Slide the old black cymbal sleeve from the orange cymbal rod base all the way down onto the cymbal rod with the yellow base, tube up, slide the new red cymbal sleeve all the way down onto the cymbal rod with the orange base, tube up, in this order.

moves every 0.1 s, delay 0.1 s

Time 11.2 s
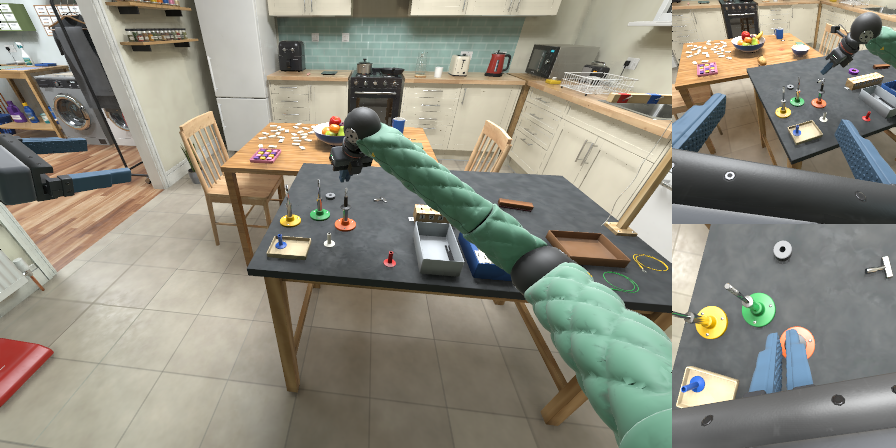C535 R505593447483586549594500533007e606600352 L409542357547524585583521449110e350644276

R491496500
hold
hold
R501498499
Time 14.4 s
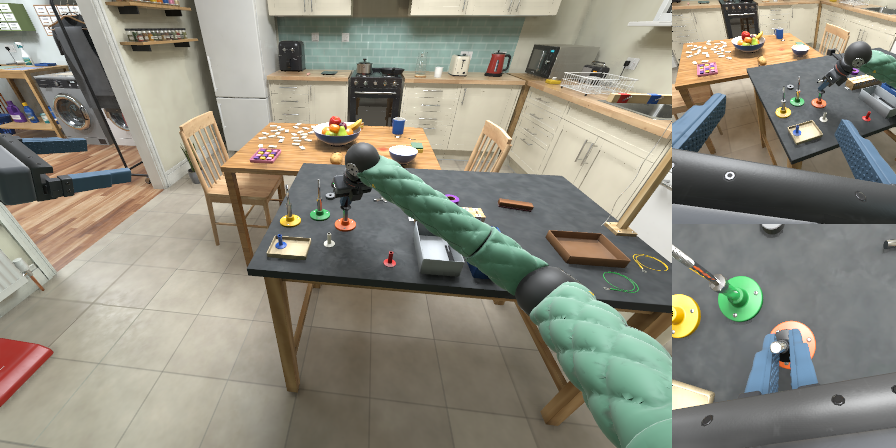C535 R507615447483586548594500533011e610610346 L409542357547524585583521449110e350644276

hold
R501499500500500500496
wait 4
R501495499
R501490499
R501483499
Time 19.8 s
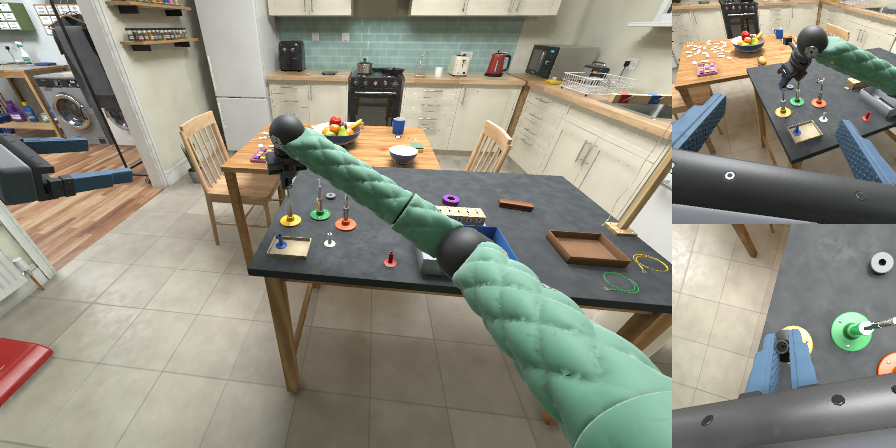C535 R461600452483586549594499534011e570596361 L410542357547524585583521449110e350644276

R501510499
R501520499
R501526499
R501526499
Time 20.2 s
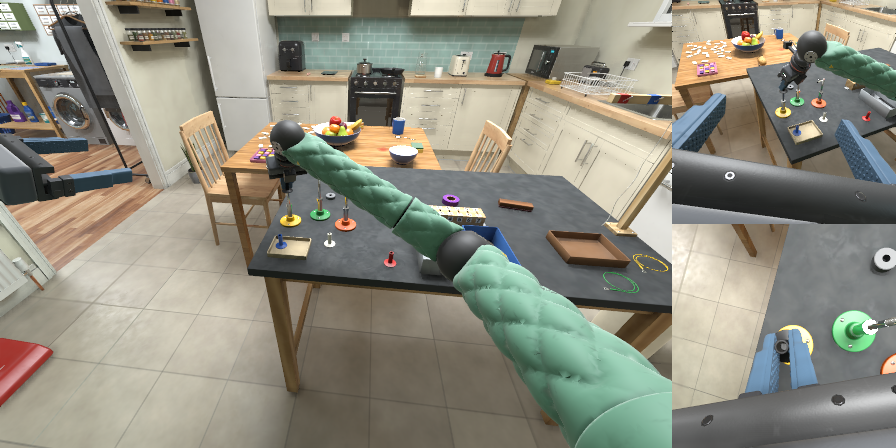C535 R461605452483586549594500534011e571599360 L410542357547524585583521449110e350644276

R500521499
R500514499500500500500
R500508499
hold
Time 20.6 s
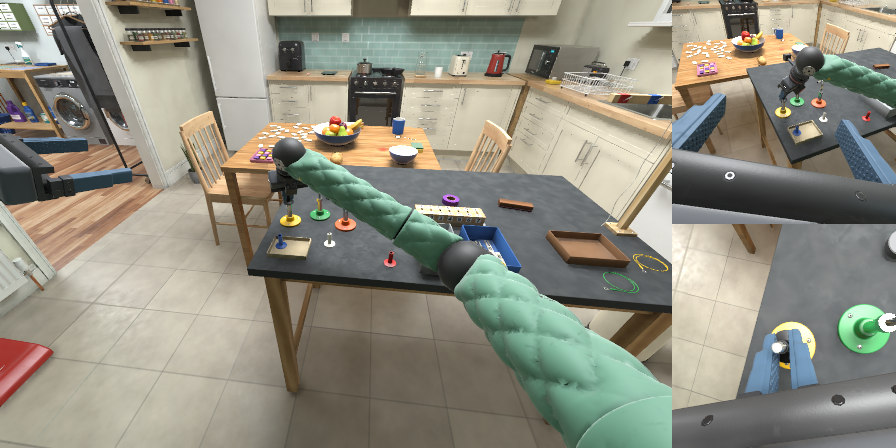C535 R460614452483586549594500534011e571603359 L410542357547524585583521449110e350644276

R501501499
hold
hold
R500500499500500500533
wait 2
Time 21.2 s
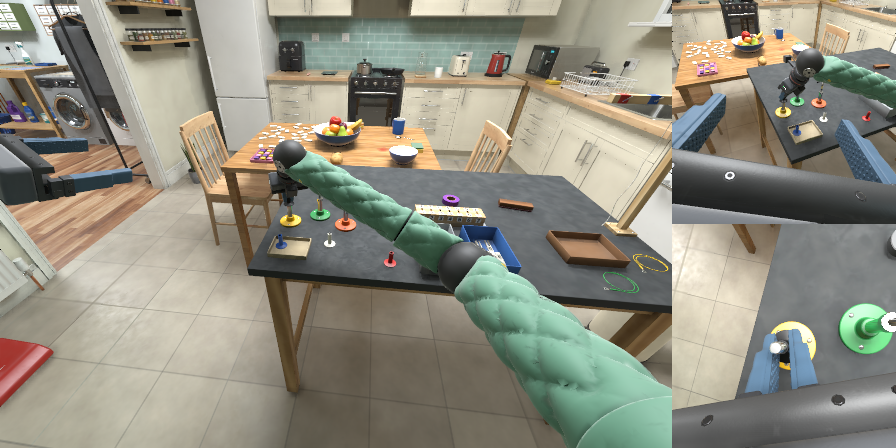C535 R461615452483586549594500534011e571604358 L410542357547524585583521449110e350644276

R501499499
hold
hold
hold
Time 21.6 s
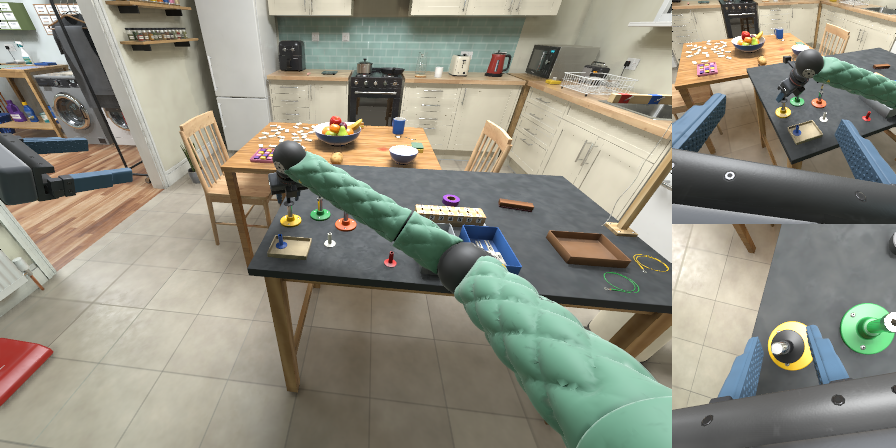C535 R461616452483586549594500534044e572604358 L410542357547524585583521449110e350644276

hold
R501493499e493501500
R501485498
R503474497499501500500
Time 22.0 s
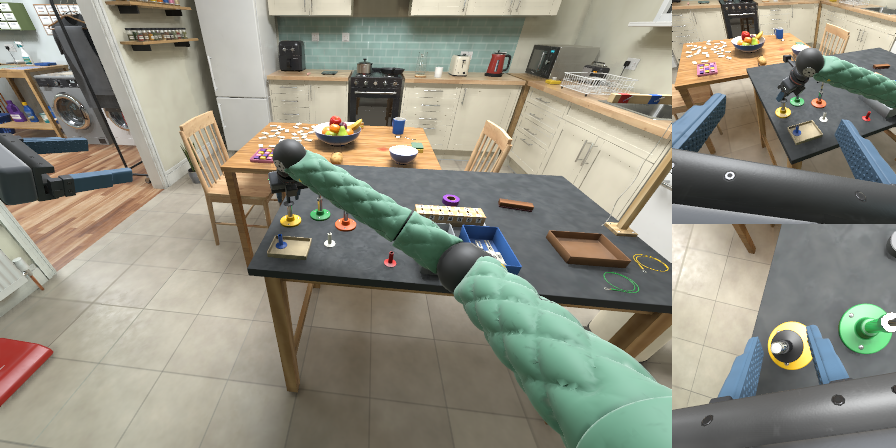C535 R461614452483586549594500534044e571604358 L410542357547524585583521449110e350644276

R508465495
R517464488499501500500
R526472482499502500500
R535485475499502500500
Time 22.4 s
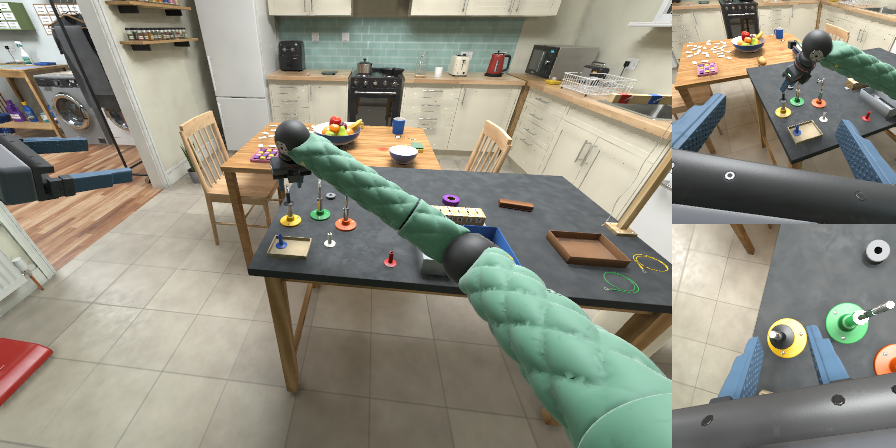C535 R466601448484586548595500532044e574599360 L410542357547524585583521449110e350644276

R540498472499502499500
R543506470e536519486
R543509469498501500500
R543511469498502500500
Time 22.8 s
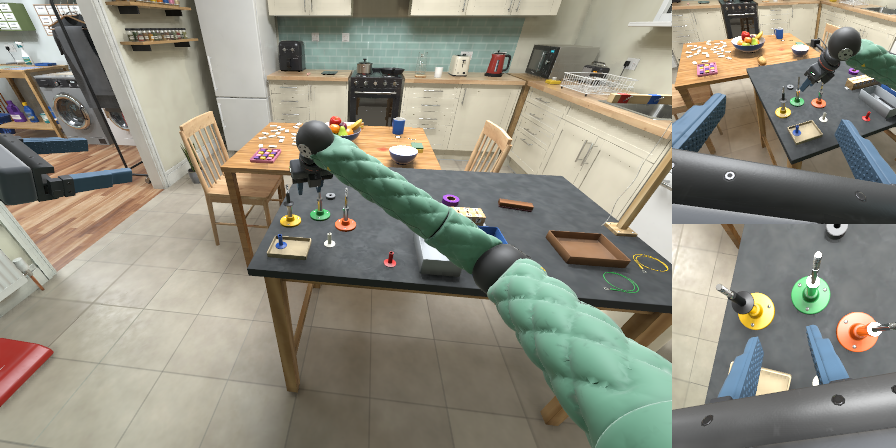C535 R482601437485587548595500530044e589603356 L410542357547524585583521449110e350644276

R544511469
R544511469499501499500
R544510469498501500500
R542510470498502500500
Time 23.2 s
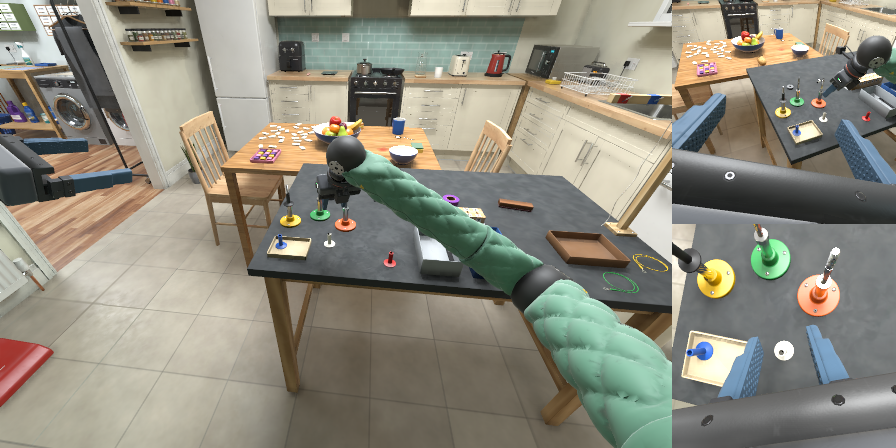C535 R500606424487587547596500528044e608610348 L409542357547524585583521449110e350644276

R542511470
R543511469499501499500
R544511468498502499500
R543512469
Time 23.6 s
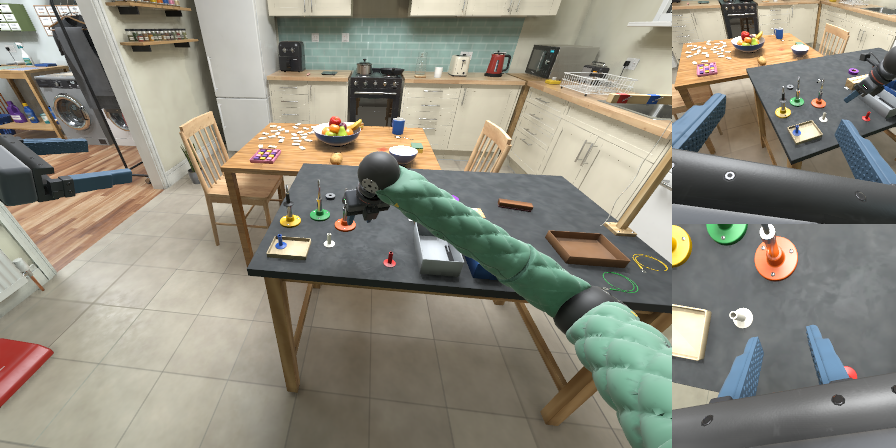C535 R518611411488588546597500526044e625614337 L409542357547524585583521449110e350644276

R541513471499501500500
R537517474499501500500
R530518478499501500500
R520515486499501500500
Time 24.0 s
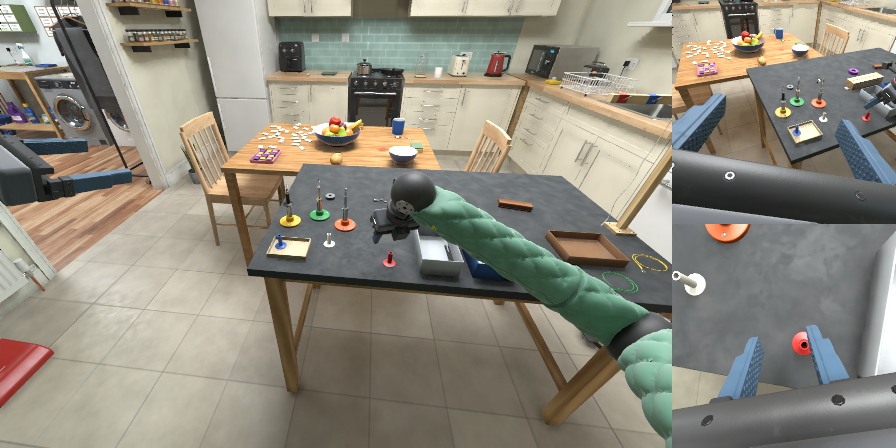C535 R535618400489589545597500524044e642616323 L409542357547524585583521449110e349644276

R511511493499501500500
R504506496
hold
R501498499
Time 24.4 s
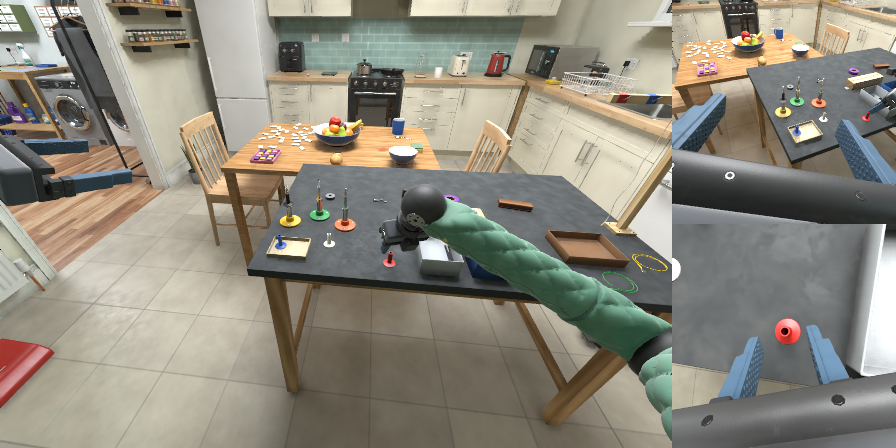C535 R539622397490589544597500523044e648617317 L409542357547524585583521449110e349644276

hold
R501499500
R500504501
R500510503
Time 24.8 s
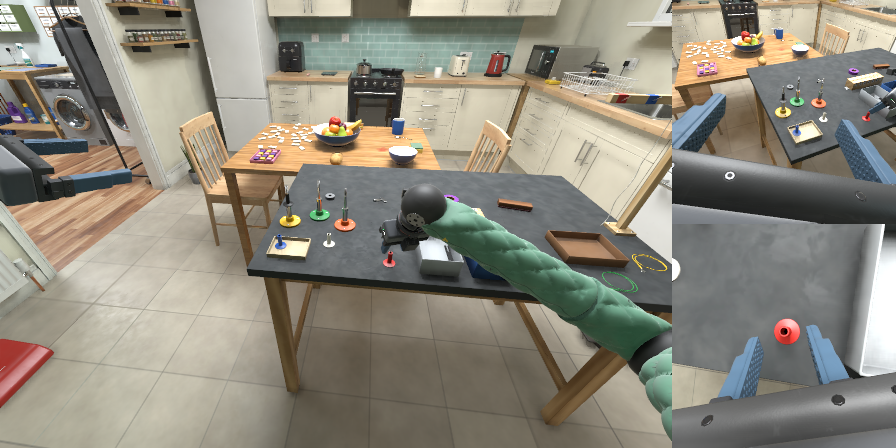C535 R539622398490589544597500523044e648617317 L409542357547524585583521449110e349644276

R499518506
R499524508
R500521506
R500514502
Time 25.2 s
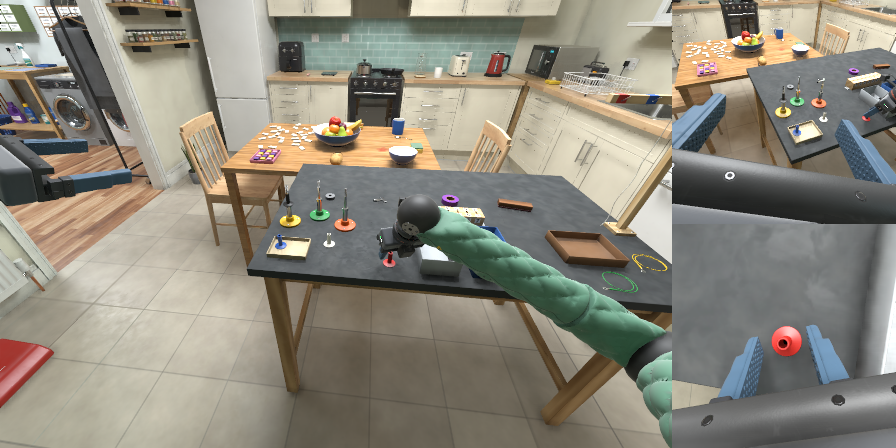C535 R538631400490589544597500523044e647620316 L409542357547524585583521449110e349644276

R500506500
hold
R501499499
hold
hold
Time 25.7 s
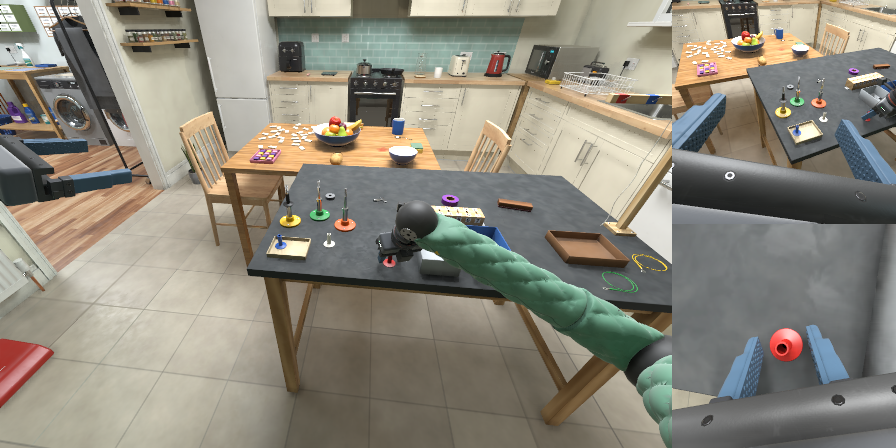C535 R538634401490589544597500523044e647621315 L409542357547524585583521449110e349644276

hold
R501498499500500500464
hold
hold
hold
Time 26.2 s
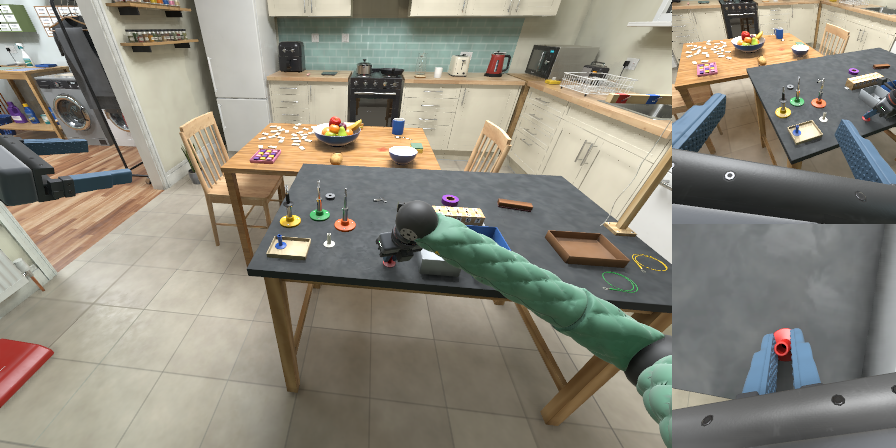C535 R538634401490589544597500523011e647621315 L409542357547524585583521449110e349644276

hold
hold
R500499499500500500496
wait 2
R501499499
R501496499
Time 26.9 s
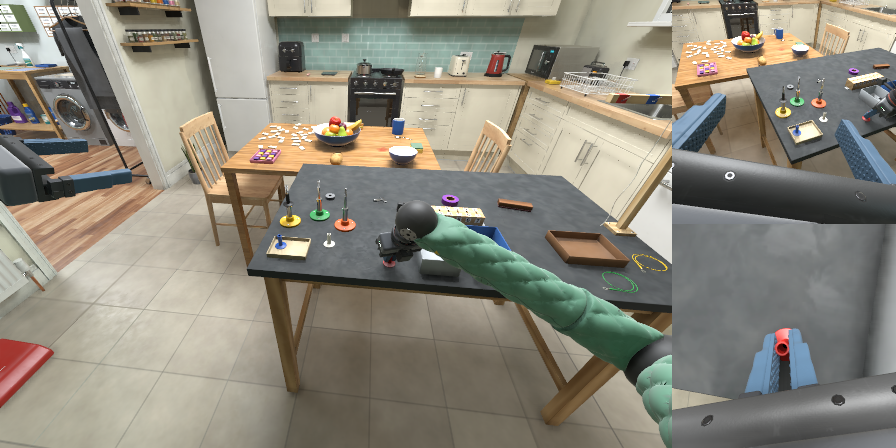C535 R538634401490589544597500523011e647621315 L409542357547524585583521449110e349644276

R501492499
R499483502
R496473507
R490467515
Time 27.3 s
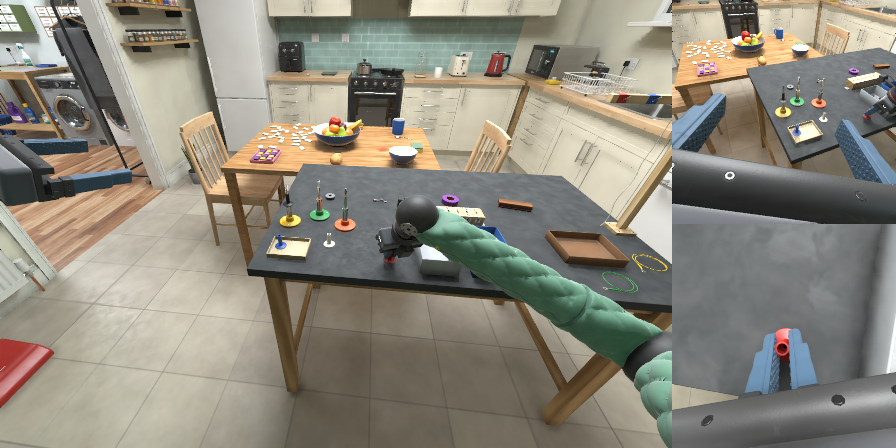C535 R537629402490589544597500523011e646620316 L409542357547524585583521449110e349644276

R485467523
R480466530
R478469533
R478472534501499500500
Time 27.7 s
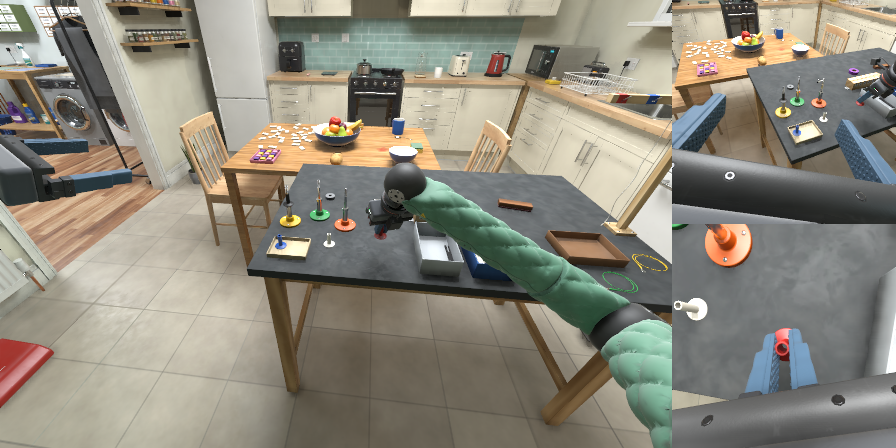C535 R530615413490589543597500523011e637615328 L409542357547524585583521449110e349644276

R478472534
R478471535
R477472535e463486528
R478473534
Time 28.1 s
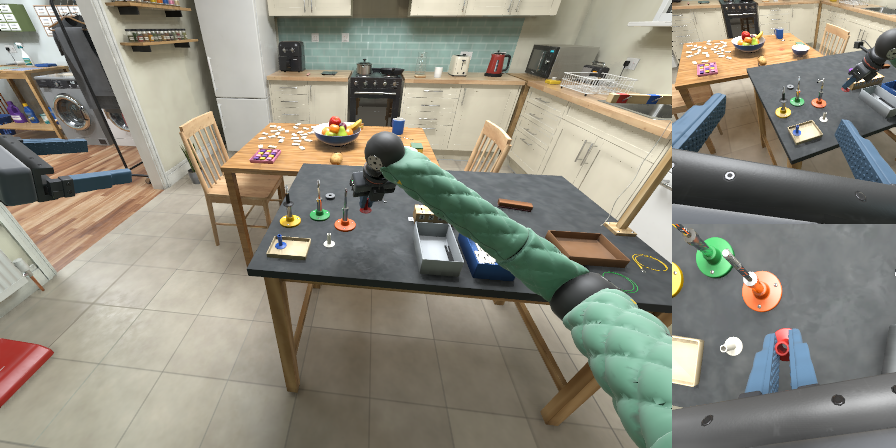C535 R520604428490589544597500524011e624608341 L409542357547524585583521449110e350644276

R477473534
R480476532501499500500
R483481527
R489490519
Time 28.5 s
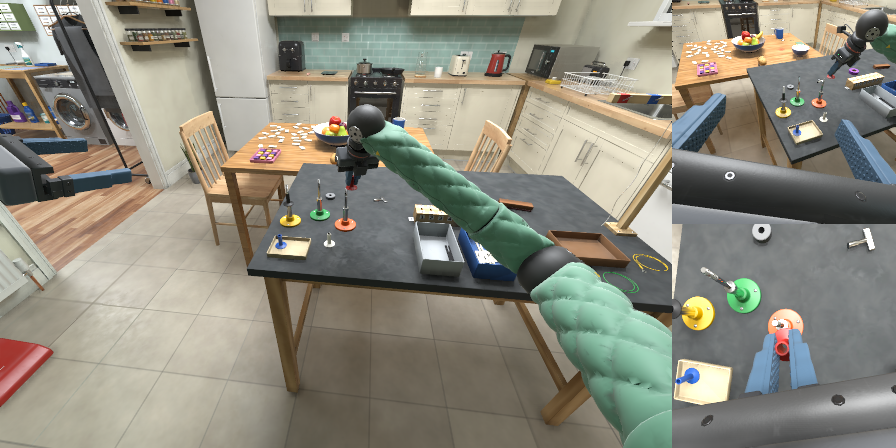C535 R511594443489589544597500525011e610600351 L409542357547524585583521449110e350644276

R494500510
R498506504
R500509500
R501508499
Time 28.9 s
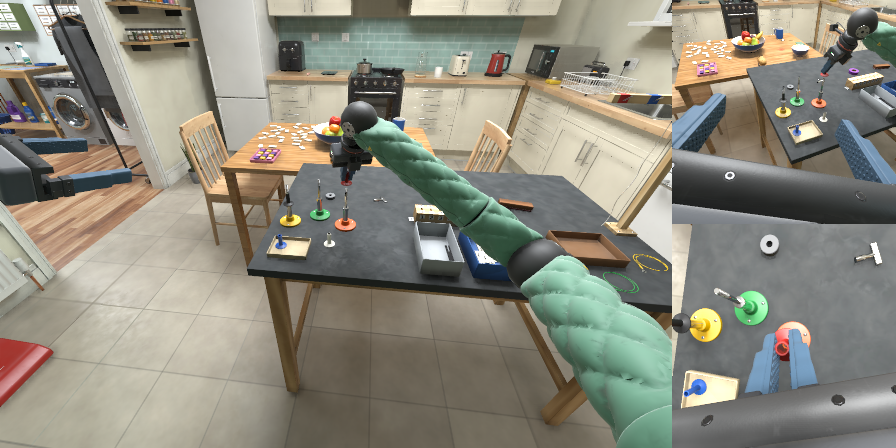C535 R508594447489589544597500525011e605598353 L409542357547524585583521449110e350644276

hold
hold
hold
R501500498
R501502498
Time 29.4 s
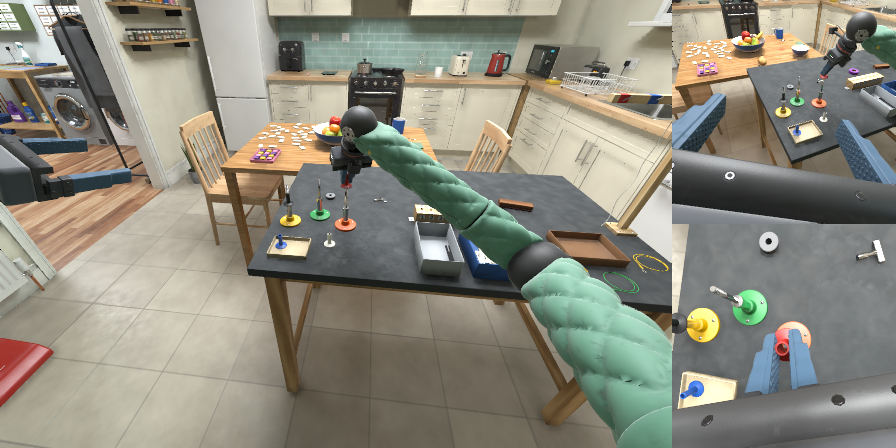C535 R508596447489589544597500525011e605599353 L409542357547524585583521449110e350644276

R501504499
R501505499
R501506499
R501505498
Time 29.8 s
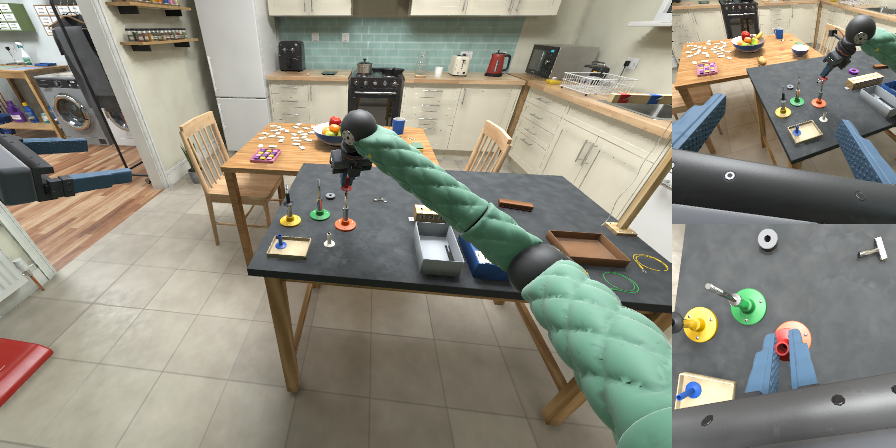C535 R508599447489589544597500525011e606600352 L409542357547524585583521449110e350644276

R501503499
hold
hold
R501503499
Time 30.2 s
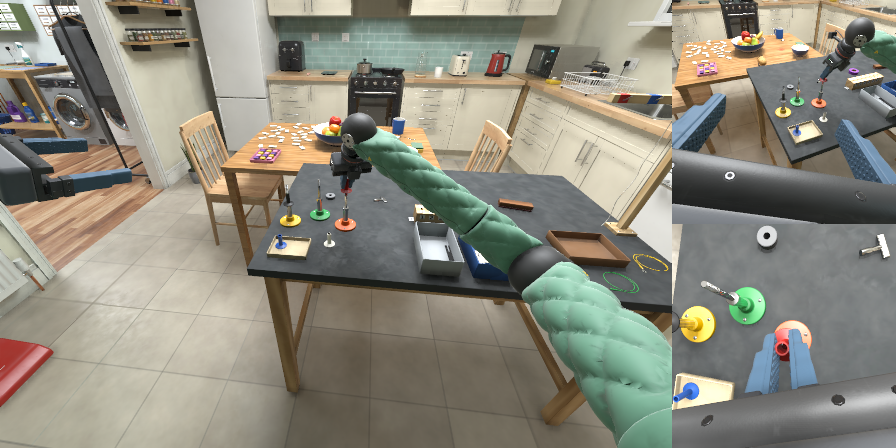C535 R508600447489589544597500525011e606601352 L409542357547524585583521449110e350644276

R501509499
R501519499
R501526499
R501525499
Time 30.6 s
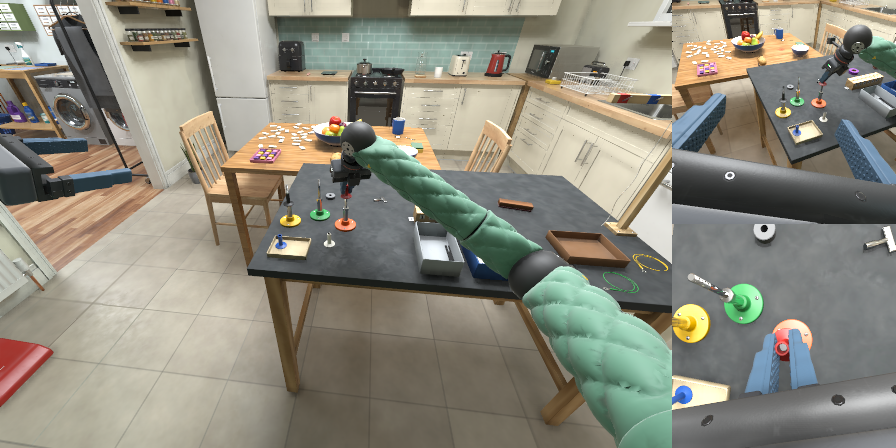C535 R508607447489589544597500525011e606603351 L409542357547524585583521449110e350644276

R501522499e495516495
R500514499e495511497
R500509499
hold
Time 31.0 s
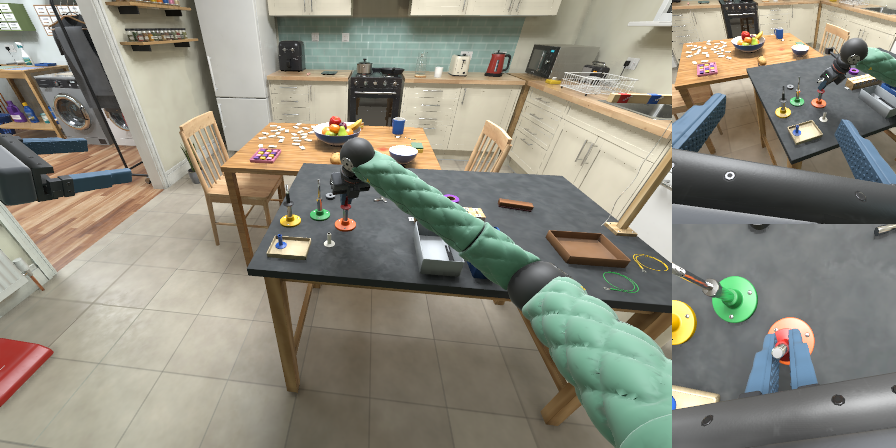C535 R508615447489589544597500524011e607609349 L409542357547524585583521449110e350644276

R501500499
hold
hold
R501500499499500500540
R501500499499500500540
